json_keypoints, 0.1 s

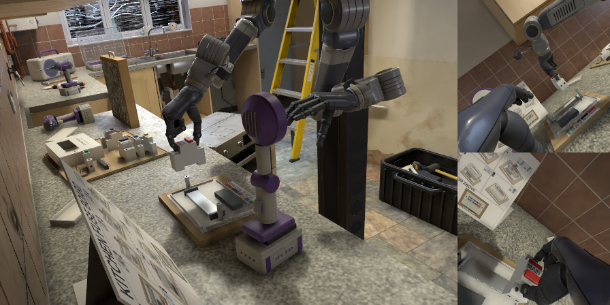R 569 161 1085, 0 1 -100, 100 -1 0, 24, tips 16 19 124, 15 72 126, 6 45 62, -10 43 56, -22 42 51. L 317 310 1090, 62 -17 -77, -74 21 -64, 96, tips 15 12 123, 21 -106 124, 4 -106 125, -13 -107 122, -28 -104 102. Base. Camera 875 1000 1402, -42 -83 -37, -87 49 -10
{"right": {"points": [569.0, 160.0, 1205.2, 547.4, 161.1, 1085.1, 591.4, 160.8, 1085.3], "thumb": [16.2, 19.3, 124.4], "index": [15.1, 72.1, 125.5], "middle": [6.3, 44.6, 62.4], "ring": [-10.2, 43.2, 55.6], "little": [-22.1, 42.0, 51.0]}, "left": {"points": [242.4, 330.6, 1182.3, 274.2, 322.0, 1053.1, 359.7, 298.2, 1127.8], "thumb": [15.1, 12.0, 123.1], "index": [21.1, -105.7, 124.2], "middle": [4.0, -106.2, 125.3], "ring": [-12.5, -106.9, 121.5], "little": [-28.1, -104.4, 102.2]}, "base": [0.0, 0.0, 0.000]}

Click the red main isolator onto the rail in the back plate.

{"right": {"points": [567.3, 162.8, 1200.4, 553.0, 161.8, 1080.3, 582.2, 163.0, 1080.4], "thumb": [17.2, 51.0, 114.9], "index": [19.0, 40.0, 114.3], "middle": [6.4, 44.7, 62.3], "ring": [-10.5, 42.7, 55.8], "little": [-21.4, 41.5, 51.1]}, "left": {"points": [242.1, 331.6, 1182.0, 274.0, 323.0, 1052.9, 359.4, 299.2, 1127.6]}}
